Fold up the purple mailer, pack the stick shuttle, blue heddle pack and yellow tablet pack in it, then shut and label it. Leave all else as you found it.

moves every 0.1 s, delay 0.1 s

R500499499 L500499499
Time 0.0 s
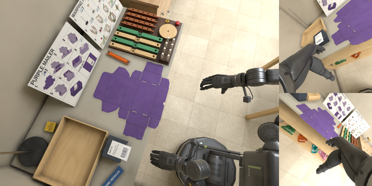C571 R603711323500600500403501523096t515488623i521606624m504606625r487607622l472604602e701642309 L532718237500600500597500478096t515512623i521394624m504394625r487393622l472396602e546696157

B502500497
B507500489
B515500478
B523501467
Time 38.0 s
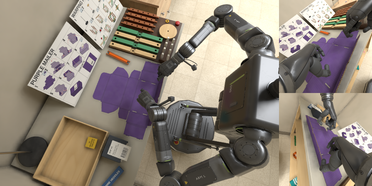C571 R538731351483598488420479444028t516517607i516576607m506543574r490541566l478539559e620682425 L512730317506598520560512421021t516478606i517429607m506456574r490460566l479461559e536692210

L503499499501498500500t500497499i501506498m501500499r500500499l500500499
R502499499 L509500498503493499500t501500500i500501500m501500500r500499500l500500499
L515502496504488497500t501500500l501500500
L520503495504485496500l500500501
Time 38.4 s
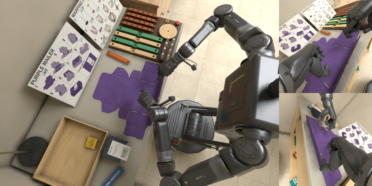C571 R538731350483598488420479444028t516517607i516576607m506543574r490541566l478539559e620682426 L514730317506597523566514426018t517476606i517432607m507456574r490460566l479461559e539695209

L522504495505483497500
L523504495505483497500i500499500
L524504495506482496500r500501500
L523504495506482496500
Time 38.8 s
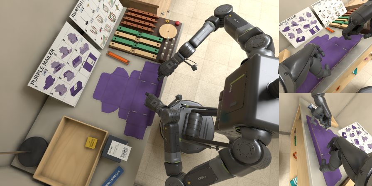C571 R538731350483598488420479444028t516517607i516576608m506543574r490541566l478539559e620682426 L523731315504595531582514445019t517477606i517430607m507456574r490459566l478461560e547704208

L518503496504486497500
L509501498502493499500
hold
hold
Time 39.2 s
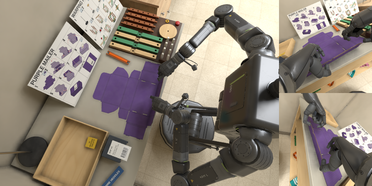C571 R538731350483598488420479444028t516517607i516576607m506543574r490541566l478539559e620682426 L529732314501593537591514461019t517477606i517429607m507456574r490460566l478461560e552709208

hold
hold
R501499498
R502499498 L500500499
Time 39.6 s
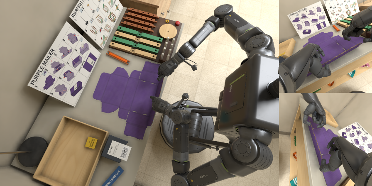C571 R538731350483598488420479444028t516517607i516576608m506543574r490541566l478539559e620682426 L529733314502593537591514460019t517477606i517429607m507456574r490460566l478461560e552709208

hold
hold
L496514501499500498500
L492527502498500496500t500497500i500503500e500501502
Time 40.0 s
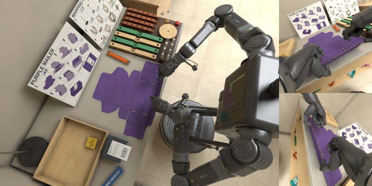C571 R539731350483598488420479444028t516517607i516576607m506543574r490541566l478539559e620682425 L529735314502593536591513460019t517477606i517429607m507456574r490460566l478461560e553709208

L491526502497500494500t500495500i500505500
L492516502497499493500
R500499499 L495508501498500495500i500504500
Li500503500
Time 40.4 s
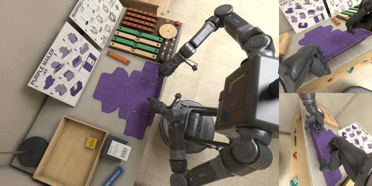C571 R538731350483598488420479444028t516517607i516576607m506543574r490541566l478539559e620682425 L526743315511594533592503460012t517472606i517434608m507456574r490460566l478461560e551709210

L500500499t500499500
Lt500500499i500502499
Lt501493497i502509496m500500498r500499498l501500498
Lt500496500i500504500m499500500r500499500l501500500
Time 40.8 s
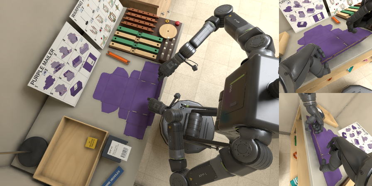C571 R539731350483598488420479444028t516517607i516576608m506543574r490541566l478539559e620682425 L526743315511594532592503460007t517470605i518439606m507457574r490460566l479461560e551709210

Lt500497501i500503501
Lt500504502i500502503m500500501r500500501l500500501
Li500504501
Li500505500
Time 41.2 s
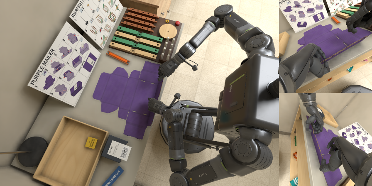C571 R539731350483598488420479444028t516517607i516576607m506543574r490541566l478539559e620682425 L526743315511594532592503460005t517470607i519443608m506457574r490460566l479461560e551709210

Li501505500
Lt500494498i501504498r500500499l500500499
Lt501485494i502511493m500500497r500500497l500500497
Lt500496500i500502500m500500501r500501500l500501500
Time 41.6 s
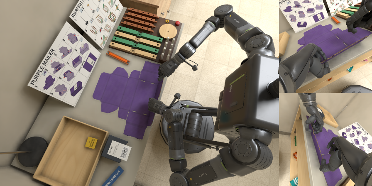C571 R539731350483598488420479444028t516517607i516576608m506543574r490541566l478539559e620682425 L526743315511594532592503460000t518466606i520448607m507457573r490460565l479461559e551709210

Lt500498499i500503499m500500501r500500501l500500501
Lt501491495i501510494m500500499r500500499l500499499
Lt502482489i503516487m500500497r500500497l501500497
L500500500500500499500t503481488i504518486m500500497r500500497l501500497
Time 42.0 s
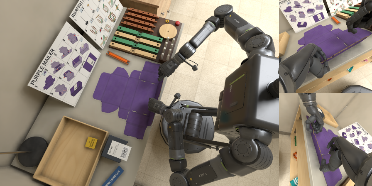C571 R539731350483598488420479444028t516517607i516576607m506543574r490541566l478539559e620682425 L526743315510594533592504460000t518465606i520449607m507457572r490460564l479461558e551709210

L497499500498500494500t503480488i504519486m500500497r500500497l501499498
L494499501495500489500m500500497r500500497l501500498
L492499502494500487500t502480488m500500497r500500497l500500498
L492500502494500488500m500500497r500500497l500500498
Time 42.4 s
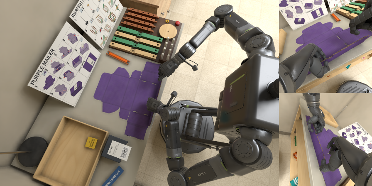C571 R539731350483598488420479444028t516517607i516576607m506543574r490541566l478539559e620682425 L524743315522593528591490460000t518465606i520450607m507457568r490459562l479460555e547707214

L495504501496500492500
L498507499m500500497r500500497l500499498
L500507499
L501507498499499500500
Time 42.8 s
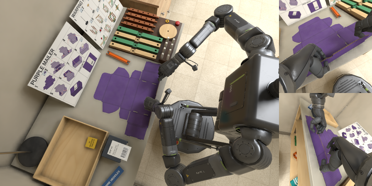C571 R539731350482598488420479444028t516517607i516576607m506543574r490541566l478539559e620682425 L523743316529592525590483460000t518465605i520451606m507456565r490458560l479460553e545706216

Li504517487m500499498r500499497l500499498
R499500500
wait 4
R498500500
hold
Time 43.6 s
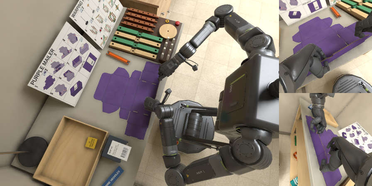C571 R539731350482598488420479444028t516517607i516576608m506543574r490541566l478539559e620682425 L523743316529592525590483460000t518465605i520450606m507455564r490457558l478459551e545706216

hold
hold
R499512500
R498525500
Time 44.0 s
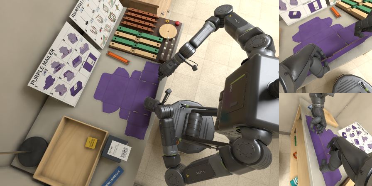C571 R538733350482598488420479444028t516517607i516576607m506543574r490541566l478539559e620683425 L523743316529592525590483460000t518465605i520450606m507455564r490457558l478459551e545706216

R498531500500500499500
R496527502
R491524507i499502504
R483519511 L500507499
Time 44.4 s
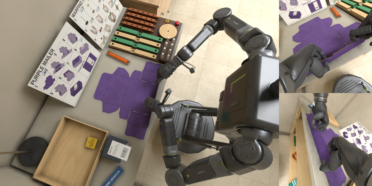C571 R536739350480597486421475444027t516517607i518574600m506543574r490541566l478539559e620686424 L523743315529592525590483460000t518465606i520450607m507455564r490456558l478459551e545706216

R475516513i498504510
R471513513i498504511
R471510506i498503509 Lt499478486m500501498r500500498
R471506497i498503507 Lt496478485i504516485m500500498r499500498
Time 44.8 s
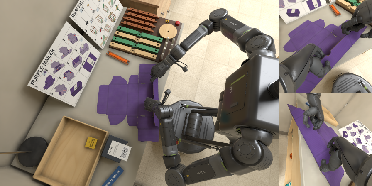C571 R524741352481597487420477444028t516517607i517576608m506543574r490541566l478539559e611687422 L523745315531592525590480460000t524467607i519451608m506452567r490457557l478459551e545707216

R475504486i498503505
R480503478 Lm500502499
R488503472i499504502
R495504471i499505501 Li505518483
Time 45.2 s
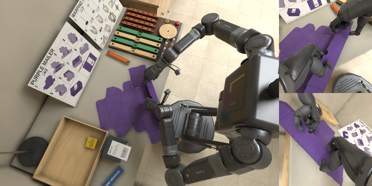C571 R516741345483598488420479445027t516517607i516574610m506543574r490541566l478539559e602691416 L523746315530592524590481461000t525464606i519450608m506453565r489457556l478459551e545707216

R502505471i499505500e488511487
R508501475i500499497 Lt493481487i505519483m500501498
R513501480i501497497
R513498486
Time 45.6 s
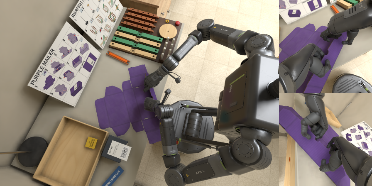C571 R519743334483598488419480444028t516517607i516577609m506543574r490541566l478539559e599696411 L523745315529592525590482461000t525464606i519450608m506454563r489457556l478459551e545707216

R504480496i500499499
R493461508i500501499
R488462525499497502500
R487475538497495503500 L500500499
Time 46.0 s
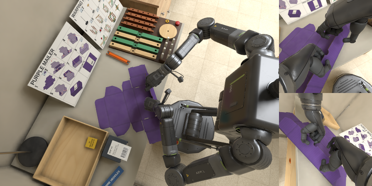C571 R518731338482598488421478443028t516517607i516577607m506543574r490541566l478539559e599689415 L523744315529592525590482461000t525464606i519450608m506455563r489457556l478459551e545707216

R483486544496495504500 L500491499t492481487i505519482
R477493543496494505500 L499481500
R471500539496494505500 L496479503
R467504536496495505500 L492485505501501500500
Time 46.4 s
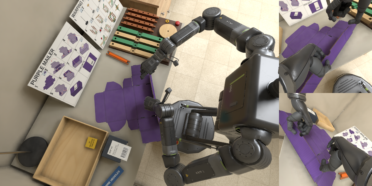C571 R508728356477595480427470438028t516517607i516577607m506543574r490541566l478539559e601681420 L522739316529593525591482461000t523464607i519450608m506454563r489457556l478459551e543705217

R466506534496495504500 L490488506501502500500
R466507535497495504500 L489489506
R467510533497495505500 L490488506500501500500
R470516531497495504500 L491489505
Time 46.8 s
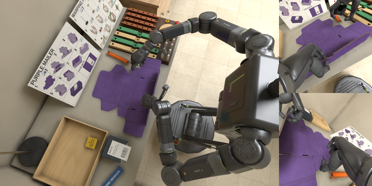C571 R493731370474593473434462435028t516517607i516577607m506543574r490541566l478539559e595687414 L518734319529593524590482460000t520464607i519451608m506454562r489457556l478459551e540703220

R475528525 L490488505500501500500
R482537518 L491489505
R491537509 L494493503501501500500t496481486
R497530501
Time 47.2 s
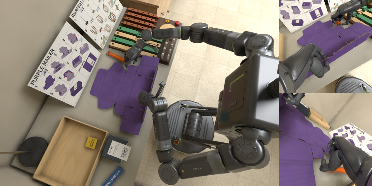C571 R484745378473591470437459434028t516517607i516577607m506543574r490541566l478539559e585694403 L514730321529592524589482458000t520464607i519451608m506454562r489457556l478459551e537701223

R501517499
hold
R501499500501500501500
L501499500
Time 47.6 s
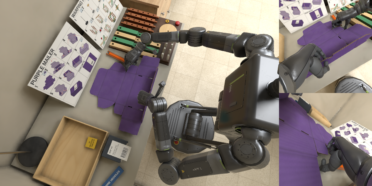C571 R484749378472591471437460434028t516517607i516578607m506543574r490541566l478539559e584695400 L514730321529592524589483458000t518465607i520451607m506454562r489457556l478459551e537701223

Le497497500
Rt500499500
hold
hold
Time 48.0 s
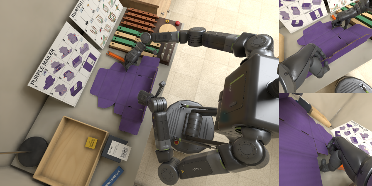C571 R484749378472592471437460434029t516516607i516578607m506543574r490541566l478539559e584696400 L514730321529592524589483458000t518465607i520451607m506454562r489457556l478459551e536700223

hold
hold
R502498499 L501498499
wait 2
L501499499
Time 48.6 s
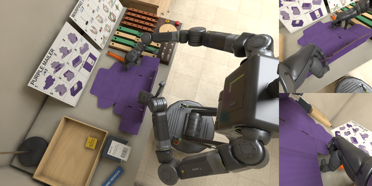C571 R484749378472592471437460434029t516516607i516578607m506543574r490541566l478539559e585696401 L514730321529592524589483458000t518465607i520451607m506454562r489457556l478459551e536700223

hold
R500499495
R498499487
R496499481e495499496
R495499479
R496497484 L501504499
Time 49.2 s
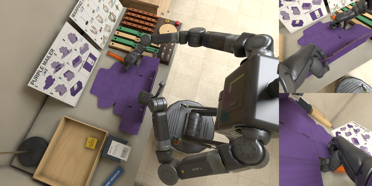C571 R483749372472592471437460434029t516516607i516578607m506543574r490541566l478539559e583696399 L514730321529592524589483458000t518465607i520451607m506454562r489457556l478459551e536700222

R499495492 L501514499
R501492498 L501520500
R501492499 L501521501
R501491499 L501522500
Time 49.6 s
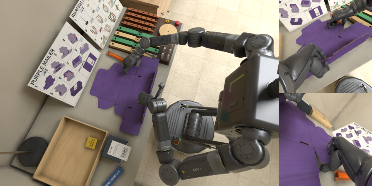C571 R482748370472592471437460434029t516516607i516578607m506543574r490541566l478539559e583695400 L514737321529592524589482458000t518465607i520451607m506454562r489457556l478459551e539703222

R500490498t501500500 L501522499
R499491495502498498500 L501517499
R498494490506495494500 L501510499
R495495484509495492500t500501500 Li504518485
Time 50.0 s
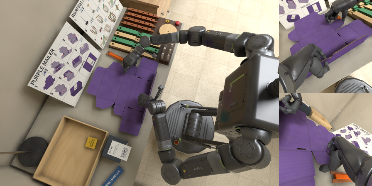C571 R482745368475593472438462432029t516516607i516578607m506543574r490541566l478539559e581692400 L514743321529593525589483458000t518465607i520451607m506454562r489456555l478459550e541705222

R493493479509498493500 Lt503479486i504516487
R492492476507500494500 L502508498
R492496475505500495500
R493502476504500497500t500501499e485493488
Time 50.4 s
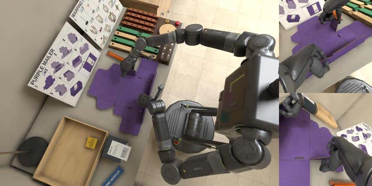C571 R480743360485597482437477426029t516516607i516578607m506543574r490541566l478539559e574687396 L514743321529593524589483458000t519465607i520451606m506454562r489456555l478459550e541705222

R494508477504500497500
R494513481
R495516484501500499500
R498507491
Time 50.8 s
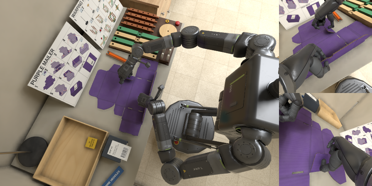C571 R477747351489598487436483425028t516517606i516578607m506543574r490541566l478539559e569687389 L514743321529593525589483458000t519465606i520451606m506454562r489456555l478459550e541705222

R500489499
R503474508t500499500
R505468513
R508468517500502501500
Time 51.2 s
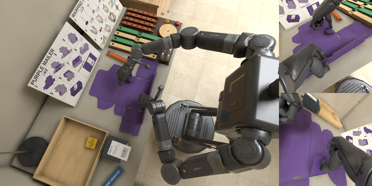C571 R478741351489599487436483425028t516517607i516578607m506543574r490541566l478539559e571684394 L514743321529592525589483458000t519465606i520451606m506454562r489456555l478459550e541705222

R512470518499506502500e519485532
R519476520498510503500
R525482521498514505500
R529488519497517506500
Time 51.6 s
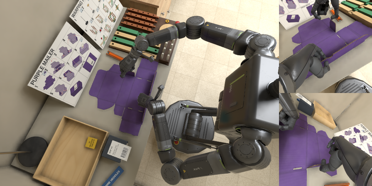C571 R484730360484598487429479433029t516517607i516578607m506543574r490541566l478539559e582678410 L514743321529592525589483458000t519465606i520451606m506454562r489456555l478459550e541705222

R531492518497518506500
R532494517497517506500
R532495516496517506500
R533496515496517506500 L502507498499500499500
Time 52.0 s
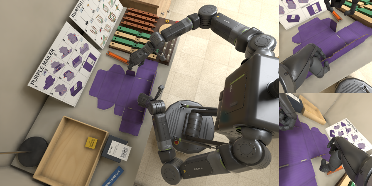C571 R496727368471595490416470454029t516517607i516578607m506543574r490541566l478539559e601677422 L514743321529592525589483458000t519465606i520451606m506454562r489456555l478459550e541705222

R534497514497517506500
R534500512498518506500
R534503509497518506500
R535506507497518506500
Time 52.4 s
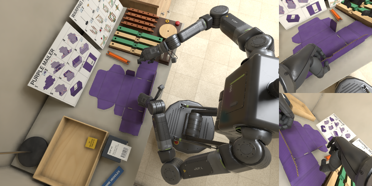C571 R511726374460592494411460478029t516517607i516578607m506543574r490541566l478539559e620686424 L514743321529593524589483458000t519465606i520451606m506454562r489456555l478459550e541705222

R535508506498519506500
R533511504498516506500
R531515502498513505500e532513492
R524522500499508502500 L501502498
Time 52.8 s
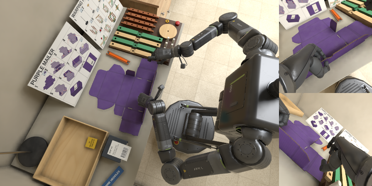C571 R526730377451587501413451502029t516517607i516578607m506543574r490541566l478539559e636693421 L514743321529593524589483458000t519465606i520451606m506454562r489456555l478459550e541705222

R515530499500504500500 L501492498
R506535499 L500482499
R501536500 L499474499
R499527500 L500479499
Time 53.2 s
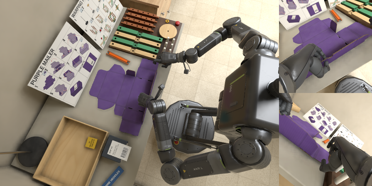C571 R531743377451587504413450507029t516517607i516578607m506543574r490541566l478539559e641700416 L514738321530593524589482458000t519465607i520451607m506454563r489457556l478459551e539703222

R499512499 L501489499
hold
L500499500
hold
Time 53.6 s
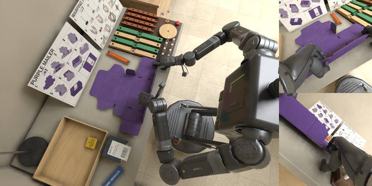C571 R531748377451587504413451507029t516517607i516578607m506543574r490541566l478539559e642702415 L514734321530592524589482458000t519465607i520451607m506454563r489457556l478459551e538702222

hold
R500500500
R499500500 L499500500
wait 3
R492499500
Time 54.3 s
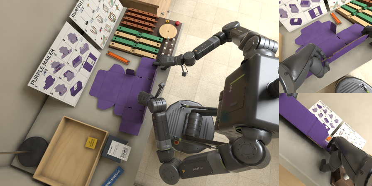C571 R531748377451587504413451507029t516517607i516578607m506543574r490541566l478539559e641702415 L514734321530592524589482458000t519465607i520451607m506454563r489457556l478459551e538702223

R484499502500499501500
R480499503
R481499504
R481499503e483501501
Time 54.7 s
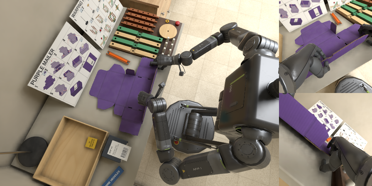C571 R524748378450587503414450506029t516517607i516578607m506543574r490541566l478539559e636704414 L514734321530593524589482458000t519465607i520451607m506454563r489457556l478459551e538702223

R482497503500499500500 L500501499
R489486502 L500509499
R497473502 L500519499
R501463502 L501524499e506505498
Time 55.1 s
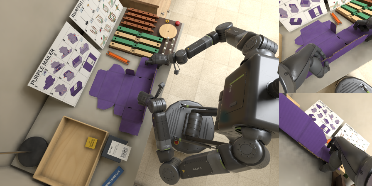C571 R518744379450587503414450506029t516517607i516578607m506543574r490541566l478539559e631701416 L514737321530593524589482458000t519465607i520451607m506454563r489457556l478459551e539704222

R501458499501499500500 L502523499
R497459487500493500500 L502520498
R493463475499487500500t503504497r500499501
R489468463499488500500t506506496 Li503514494
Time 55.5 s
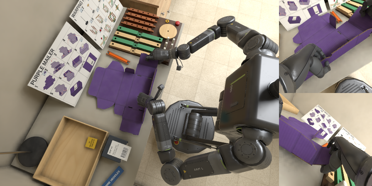C571 R518730377450586501414450499034t510511610i516578607m506543574r490541565l479539559e628693421 L513740321529592525589483458000t522466607i521453601m506455562r489456556l478459551e540704222

R487469454498491499500t510508494
R487475448497494499500t514510493e464506491
R487482445496495499500t519511492e464512486
R488490446t522512491l501500501
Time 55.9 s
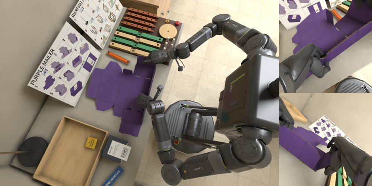C571 R513721363449586498415450486035t498510610i516578607m506543574r490542565l478539559e616694419 L512743319529593524589482459000t518466607i520452603m506455563r489457556l478459551e540704220

R490492450t525513490r500497501 Lt503478486i503515491
R496476463t529514490
R502459478t533514489l501500501
R499506500500500500500t533515489 L499500499500500500500
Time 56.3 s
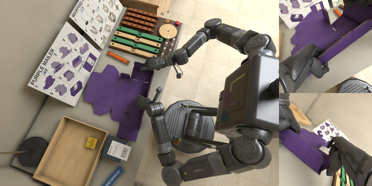C571 R511715354451587498414452483036t492510610i516578607m506543574r490542566l479539560e609694417 L510741317527593526590485460000t516467608i520453603m506455563r489457556l478459551e541703218

Rt534515488r499496500
Rt526511489r499495500
Rt522508489l501500501
hold
